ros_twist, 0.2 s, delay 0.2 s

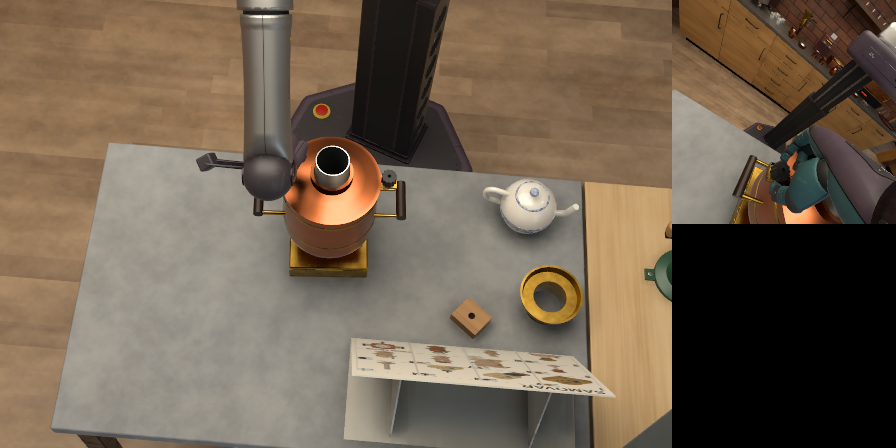R 529 5 1060, 0 -1 -100, -95 -31 0, 20, tips 15 23 124, 16 71 126, 7 43 74, -10 40 66, -21 40 59. Base. Camera 1236 417 2571, -40 -16 -90, -44 90 3

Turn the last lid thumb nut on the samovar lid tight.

twist: {linear: {x: 0.019, y: 0.007, z: 0.002}, angular: {x: 0.00, y: 0.00, z: 0.00}}
gripper: {position: 0.020}
thumb: {thumb_x: 0.000, thumb_y: 0.000, thumb_z: 0.000}
index: {index_x: 0.000, index_y: 0.000, index_z: 0.000}
middle: {middle_x: 0.000, middle_y: 0.000, middle_z: 0.000}
ring: {ring_x: 0.000, ring_y: 0.000, ring_z: 0.000}
little: {little_x: 0.000, little_y: 0.000, little_z: 0.000}
cmd_vel: {linear: {x: 0.000, y: 0.000}, angular: {z: 0.00}}
